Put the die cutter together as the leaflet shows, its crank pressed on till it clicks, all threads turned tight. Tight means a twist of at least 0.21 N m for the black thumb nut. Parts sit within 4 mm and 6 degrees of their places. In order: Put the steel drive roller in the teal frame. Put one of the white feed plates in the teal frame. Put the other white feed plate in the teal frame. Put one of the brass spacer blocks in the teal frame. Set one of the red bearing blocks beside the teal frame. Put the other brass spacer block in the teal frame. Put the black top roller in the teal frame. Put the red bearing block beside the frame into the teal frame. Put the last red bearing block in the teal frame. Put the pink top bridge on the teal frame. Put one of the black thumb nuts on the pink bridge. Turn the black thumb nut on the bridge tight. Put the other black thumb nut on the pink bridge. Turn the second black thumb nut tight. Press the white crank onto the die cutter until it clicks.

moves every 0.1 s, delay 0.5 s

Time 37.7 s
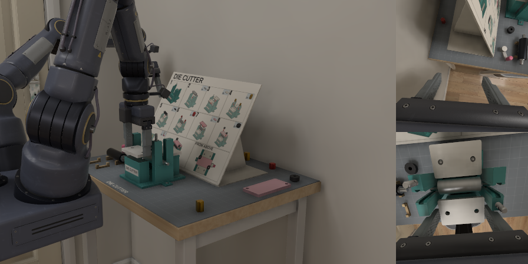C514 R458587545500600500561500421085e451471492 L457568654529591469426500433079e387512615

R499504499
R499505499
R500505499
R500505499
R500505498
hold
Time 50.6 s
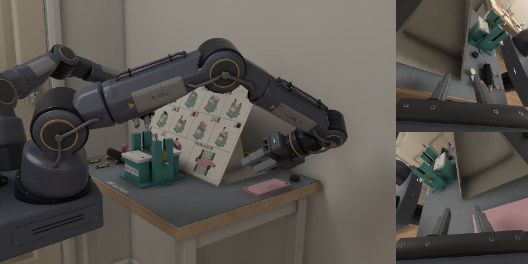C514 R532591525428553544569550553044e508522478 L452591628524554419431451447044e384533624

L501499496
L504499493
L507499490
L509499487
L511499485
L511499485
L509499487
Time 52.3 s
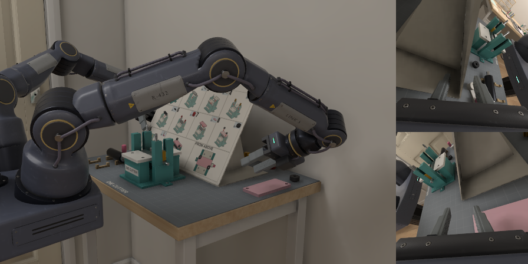C514 R531591525428553544569550553044e508522478 L460591618524554419431451447044e387530622

L499499500500500500497
hold
L499500499500500500497
hold
L498499499500500500497
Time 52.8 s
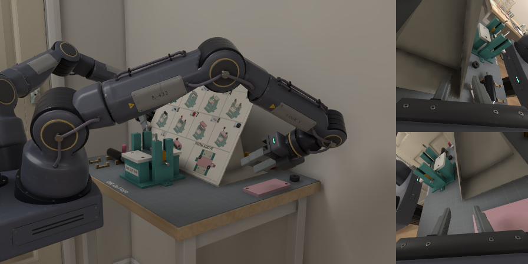C514 R531591525428553544569550553044e508522478 L460591618524554419431451447038e387530623

hold
L499499500500500500497
hold
L499500499500500500497
hold
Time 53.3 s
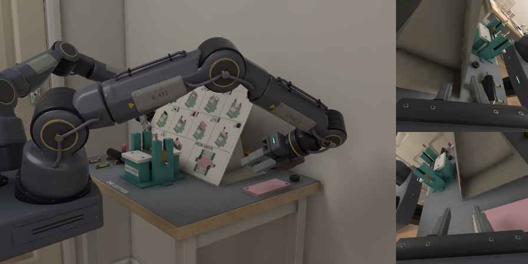C514 R531591525428553544569550553044e508522478 L460591618524554419431451447029e387530623

L499499500500500500497
hold
L499499499500500500497
hold
L499499499500500500497
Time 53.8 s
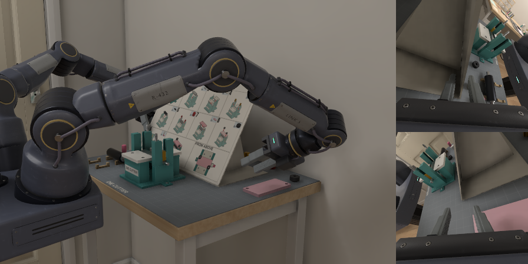C514 R531591525428553544569550553044e508522478 L460591618524554419431451447023e387530623

hold
L499500500500500500497
hold
L499499500500500499497
hold
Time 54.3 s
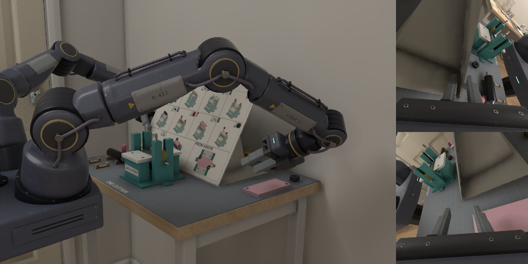C514 R531591525428553544569550553044e508522478 L460591618524554419431451447014e387530623

L499499499500500500497
hold
hold
hold
L503500494
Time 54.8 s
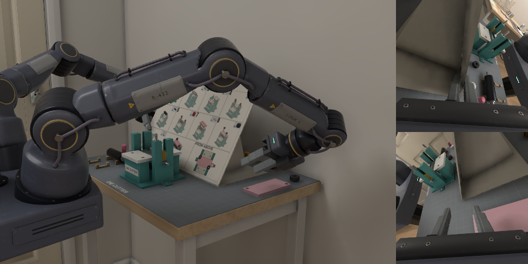C514 R531591525428553544569550553044e508522478 L460591618524553419431451447007e387530623

L508500488501500500507
L513500482
L515500479
L513499482500500499500
L509499487500500499540
L504499493500500499540
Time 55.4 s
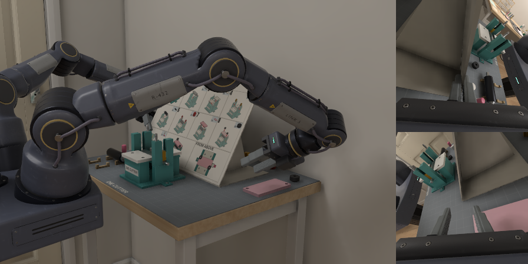C514 R531591526428553544569550553044e508522478 L460591617524553419431450447003e387530622

L500499498500500499527
hold
L499499500
hold
hold
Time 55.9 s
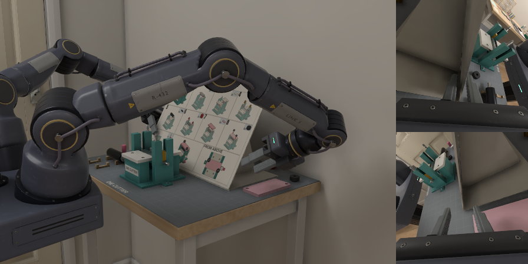C514 R531591525428553544569550553044e508522478 L467591609524554419431450447024e390528621

hold
L493499507
L487499515
L481500523
L481501528502498499500
L493504534509493496500
L510506535517487492485
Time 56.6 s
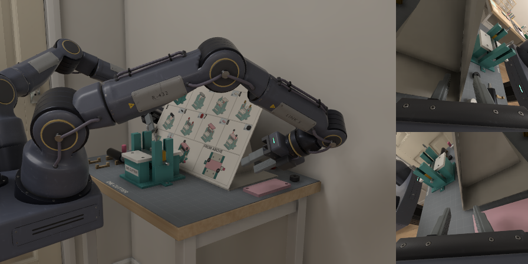C514 R531591525428553544569550553044e508522478 L467591609524554419431451447044e390528621

L525508533521482489500
L533508529521480488500
L539507525520479488500
L541505520517480489500
L542503510511484491500
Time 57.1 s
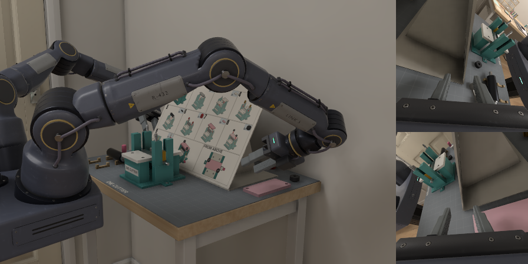C514 R531591525428553544569550553044e508522478 L461592621528557423432455442044e385529623

L543502501507488494500
L541501493503493497500
L539500488501495499500
L534500488501496499500
L533500488
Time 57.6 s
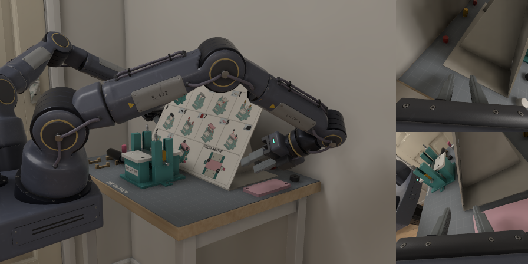C514 R531591525428553544569550553044e508522478 L478596636561568460451492413029e381523622

L524500491500498500500
L517500493
L507499497
hold
hold
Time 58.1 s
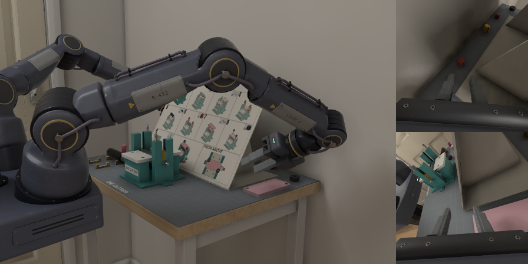C514 R531591525428553544569550553044e508522478 L499597633569567473463500407029e393525618

hold
hold
L502506499
L506512497
R499499500 L508516496
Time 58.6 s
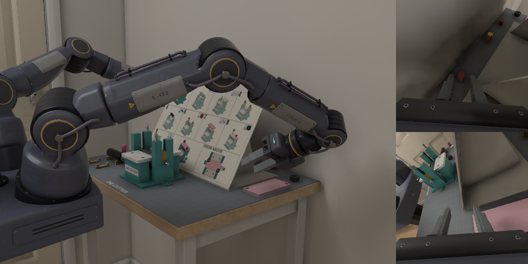C514 R531591525428553544569550553044e508522478 L507597630570567474465500406029e399527616

L508514497
L507514497
L505510497
L502506498
hold
L499499500
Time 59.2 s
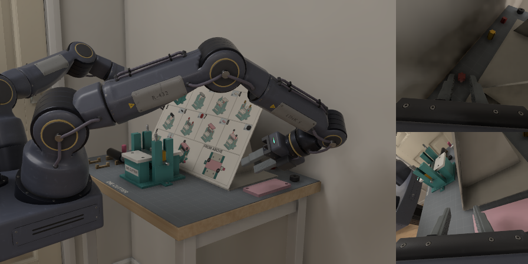C514 R531591525428553544569550553044e508522478 L509602629569567474465500406029e402530615

L499499500500500500471
hold
hold
hold
hold
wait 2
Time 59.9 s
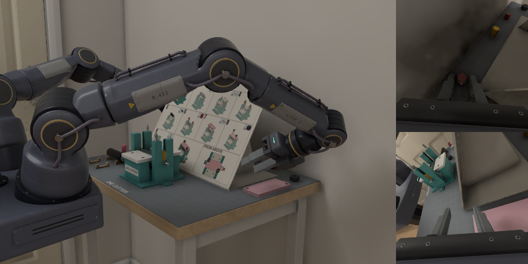C514 R531591525428553544569550553044e508522478 L512606628569567474465500406029e405535615

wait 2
L494492501
L488485503
L476481509
L465483512
L455485517500501500500
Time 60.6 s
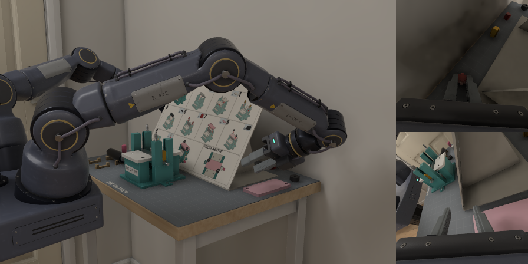C514 R531591525428553544569550553044e508522478 L512606628569567474465500406015e405535615

L451488517500502500500
L448490516500503500500
L447490511500503500500
L446489499500504500500
L444489486499506500500
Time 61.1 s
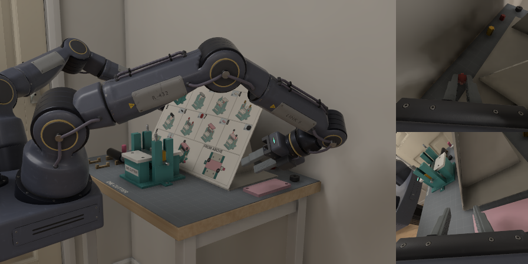C514 R531591525428553544569550553044e508522478 L501599632570567474465500406015e397528618

L445489472499507500500
L448490463500508500500
L452490455500509500500
L455491451500511500500
L462494445499512500500
